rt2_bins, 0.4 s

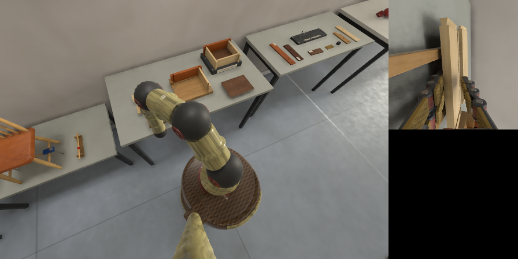R 724 -15 41, 91 -26 -31, 29 -9 95, 29. Base. Camera 27 153 990, 33 -28 -90, -64 -77 0

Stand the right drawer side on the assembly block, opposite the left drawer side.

0 128 128 128 128 128 128 255 128 128 128
